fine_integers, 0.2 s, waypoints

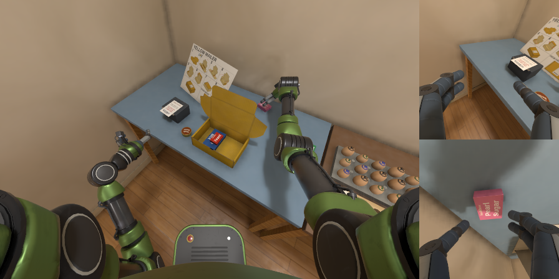R 844 -362 883, 36 27 -89, -61 80 0, 68, tips 0 -44 146, 12 41 147, -12 41 146. L 516 326 971, 88 23 -41, 29 -95 9, 86, tips 0 52 145, 12 -51 147, -12 -52 146. Base. Camera 106 -1 1527, 57 0 -82, 0 -100 0
84413,-36231,88329,-8601,25532,2062,6759,0,-4379,14581,1152,4085,14660,-1152,4094,14638,51570,32599,97105,-25261,-4494,-16609,8641,0,5213,14526,1152,-5116,14715,-1151,-5159,14634,0,0,0

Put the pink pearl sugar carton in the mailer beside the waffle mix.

84340,-36269,84903,-8606,25518,2046,5872,0,-3879,14581,1151,3585,14660,-1151,3594,14638,51553,32601,97119,-25254,-4489,-16609,8665,0,5223,14516,1151,-5151,14713,-1152,-5168,14626,2,2,-2
